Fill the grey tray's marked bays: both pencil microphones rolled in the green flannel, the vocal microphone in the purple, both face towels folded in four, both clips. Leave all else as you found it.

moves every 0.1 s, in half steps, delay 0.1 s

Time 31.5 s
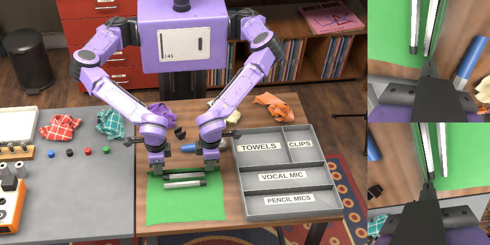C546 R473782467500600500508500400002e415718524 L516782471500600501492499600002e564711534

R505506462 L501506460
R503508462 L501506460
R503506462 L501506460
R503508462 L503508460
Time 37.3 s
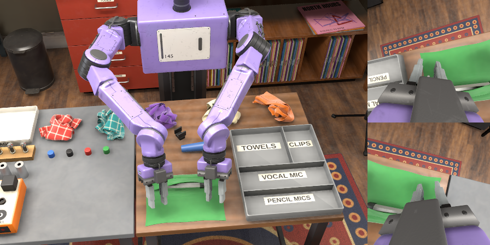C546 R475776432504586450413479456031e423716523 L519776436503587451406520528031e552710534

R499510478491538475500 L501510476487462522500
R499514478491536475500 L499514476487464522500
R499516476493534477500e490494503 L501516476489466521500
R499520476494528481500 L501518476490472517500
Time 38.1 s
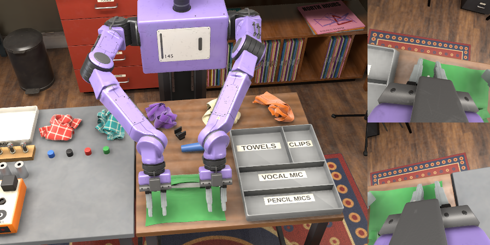C546 R475780426505581442400499491031e425719522 L520780430504581442400500493031e549713533

R502534482 L499534478500500500500
R502524486 L498524484
hold
hold
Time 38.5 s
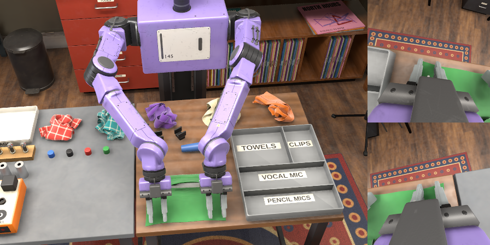C546 R475786424505581441400500492031e427722521 L520786427504581442400499492031e547719532

hold
R501504496 L497504494
R500512502 L494510499
R499516508 L491516507
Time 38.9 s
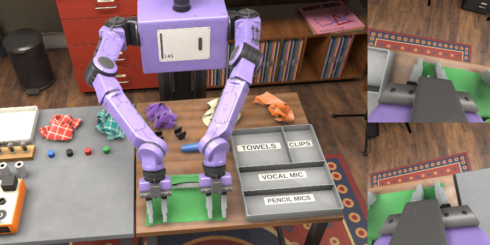C546 R475786424505581441400500491031e427722521 L520786427504581441400499492031e547719532

R499518506 L493516505
R500514500
R503512492 L499508494
R503514490 L499510492
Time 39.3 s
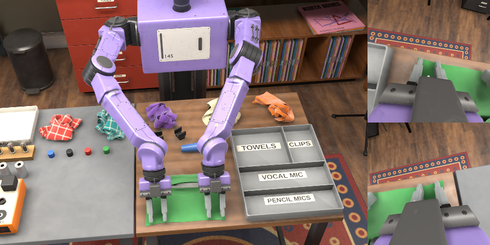C546 R475787425505580441400500491031e426722521 L519787429504581441400499492031e547718532

L497510490
L498512488
hold
R501514490502500502495 L497512490502500500495
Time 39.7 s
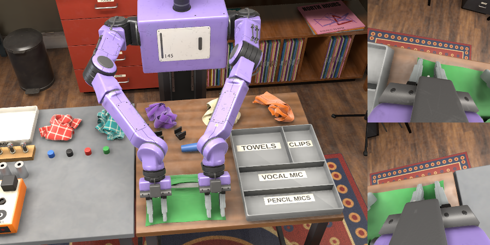C546 R475787425505580441400500492031e427722521 L519787429504581441400500492031e547718532

R503514490 L495512489
R505516491502500500494 L493512489502500500496
R505516491502500500497 L491512489
R505516491502500500494 L491512489500500502496
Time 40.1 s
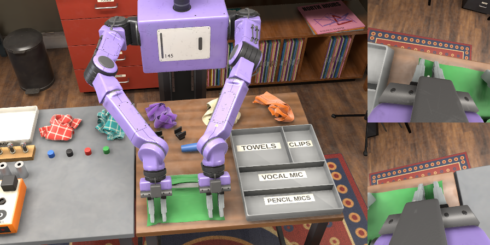C546 R475787425505580441400499492025e427722521 L519787429505581441400500492023e546719532

R507514493 L491512489
R505516493502500500495 L491512489500500500496
R507516491 L491514489502500500500
R507516491502500500497 L489512488502502500496
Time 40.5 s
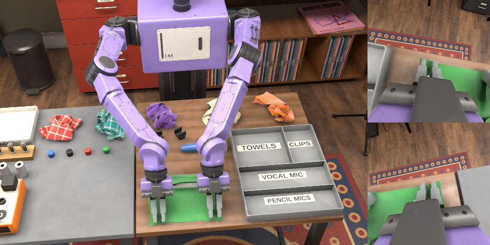C546 R476788425505580441400500492014e428722521 L519787429505580441400500491015e546719532

L489512488
R507516493502500500497 L489514488502502500497
R509516493 L491514489
R509516493502498500497 L491514489502500500497
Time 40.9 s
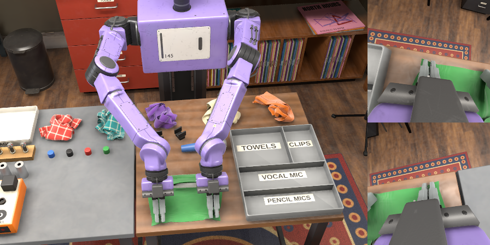C546 R477788425504580441400500492007e428723521 L518787429504581441400500492007e545720532

R509516491 L491514489
L491514489
R509516491 L491514489
R509516491502500500497 L491514489502500502497
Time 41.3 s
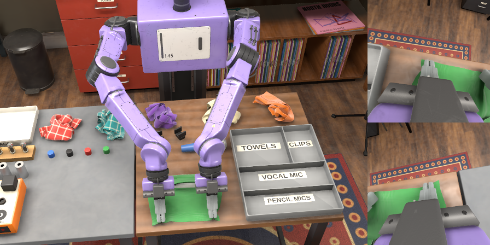C546 R477788425505580441400500491002e429723521 L517787429505581441400500492002e545721532

L491514489
R505516493
R503516492502500500504
hold
hold
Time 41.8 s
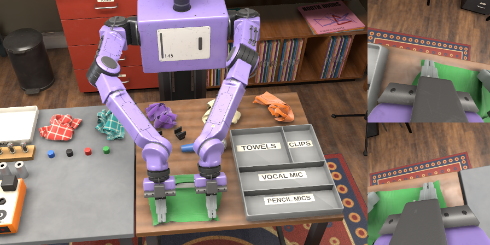C546 R478787425504580441400499492002e429723521 L516787428504581441400499491001e544721532

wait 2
R503512494 L495510491
R503508496 L495506493
R502500498 L497498495
R502492502 L498490500502500498500
R501482504 L500480502
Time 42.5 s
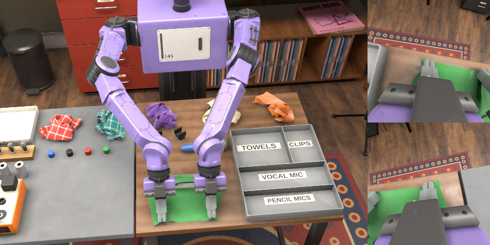C546 R478787425504581441400499492002e429722521 L516787429504581441400499492001e545720532

R501474506 L499474506
R501474506 L499472506
R499478506502500498500 L499476504
R500482502 L500482500
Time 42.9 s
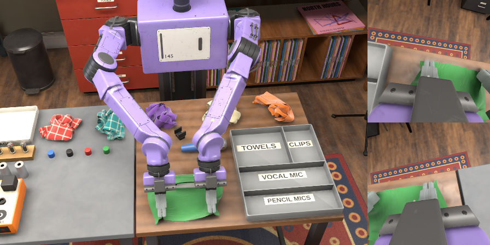C546 R478783427505581441400499491002e427719522 L516782431505581442400500491001e545715533

R500488500 L498488498
hold
hold
L499502494
